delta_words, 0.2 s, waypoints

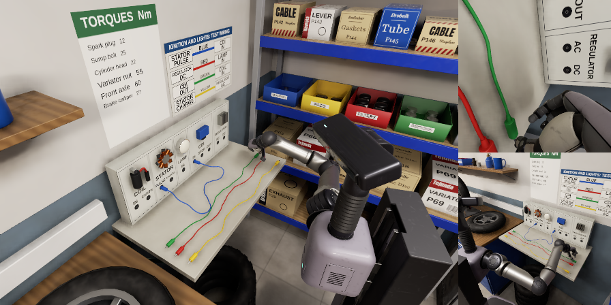R 147 772 1155, 29 83 47, -85 0 52, 14, tips 13 21 104, 13 58 105, 6 36 62, -8 34 55. Base. Camera 810, 0 56 83, 100 -1 0

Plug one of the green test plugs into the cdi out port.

R right 1 down 19 away 1 tipaway 0t500500500i500500500m500500500r500500500 B500500500
